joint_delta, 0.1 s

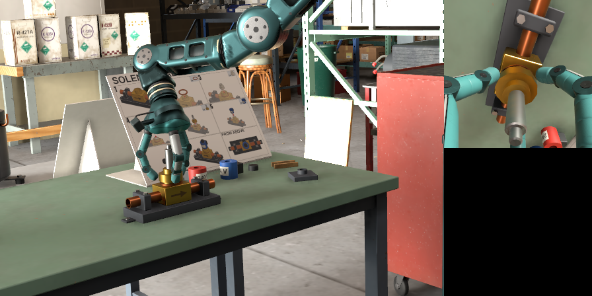R joints -13 40 44 29 -111 49, 509 148 82, 0 0 -100, 85 -53 0, 51, tips 0 -34 152, 29 17 152, -29 17 153. Torso joints 845. Base. Camera -461 1349 444, 56 -81 -20, -83 -56 -5

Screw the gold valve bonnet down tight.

R499506487493499484495t500499500i496498500m504497500 B500500500
